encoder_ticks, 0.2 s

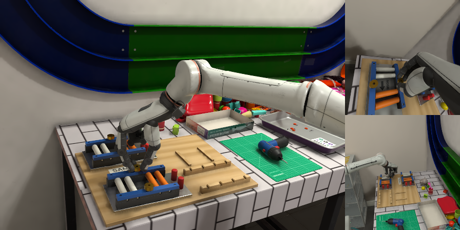R joints -18 12 79 0 65 -48, 642 267 75, -1 -1 -100, 73 68 -1, 12, tips 22 50 176, 34 82 178, 8 84 178, -14 57 86, -30 57 78. Torso joints 135. Camera -23 685 539, 73 -58 -37, -60 -80 7
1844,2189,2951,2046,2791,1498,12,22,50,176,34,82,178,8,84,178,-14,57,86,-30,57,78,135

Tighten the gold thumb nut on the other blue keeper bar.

1805,2162,2989,1927,2729,1757,0,24,69,169,32,72,174,8,73,173,-14,58,83,-30,58,75,135
